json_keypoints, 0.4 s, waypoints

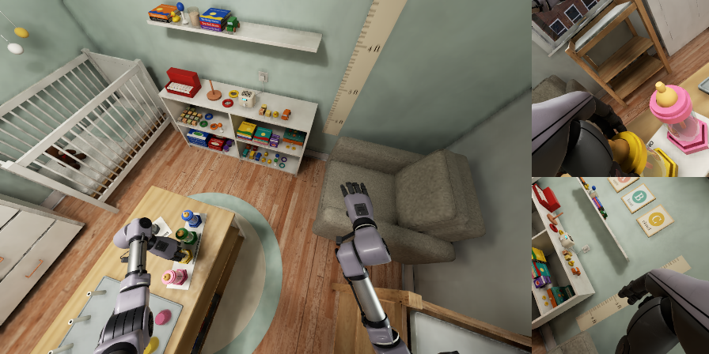R 408 -369 1163, 42 -38 -82, 89 2 45, 96, tips 15 -12 123, 26 105 124, 5 106 125, -16 106 122, -40 102 103. L 386 379 923, 3 0 -100, 50 86 2, 50, tips 16 -13 124, 23 -78 126, 5 -77 125, -11 -41 63, -27 -38 57. Base. Camera 224 -12 1800, 48 -9 -87, -19 -98 0
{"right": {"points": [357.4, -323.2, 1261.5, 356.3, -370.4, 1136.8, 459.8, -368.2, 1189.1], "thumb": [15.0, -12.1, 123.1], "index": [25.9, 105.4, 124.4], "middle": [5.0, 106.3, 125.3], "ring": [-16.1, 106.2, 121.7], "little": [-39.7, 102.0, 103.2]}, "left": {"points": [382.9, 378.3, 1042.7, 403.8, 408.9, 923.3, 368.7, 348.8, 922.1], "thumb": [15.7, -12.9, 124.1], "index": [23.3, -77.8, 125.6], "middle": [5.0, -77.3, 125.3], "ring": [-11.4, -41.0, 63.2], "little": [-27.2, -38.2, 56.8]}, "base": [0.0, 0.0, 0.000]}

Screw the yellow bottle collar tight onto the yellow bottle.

{"right": {"points": [357.3, -323.5, 1261.5, 356.2, -370.5, 1136.8, 459.8, -368.3, 1189.0]}, "left": {"points": [384.0, 377.6, 1043.5, 411.7, 388.2, 924.1, 361.3, 368.0, 922.9], "thumb": [15.0, -16.0, 123.9], "index": [23.2, -76.3, 125.5], "middle": [5.0, -75.0, 125.8], "ring": [-11.5, -40.9, 63.3], "little": [-27.2, -38.2, 56.9]}, "base": [0.1, -0.1, 0.000]}
